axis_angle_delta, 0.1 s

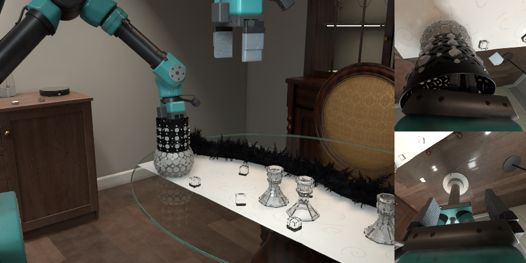R 567 -202 436, 0 0 -100, 0 -100 0, 94. L 640 288 145, 1 -19 -98, 5 -98 20, 6. Camera 145 -883 495, 43 87 -26, 90 -44 -1

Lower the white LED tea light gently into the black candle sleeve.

right position: 0.0 0.0 0.0
left position: 0.0 0.0 -0.3; gripper: 1.8
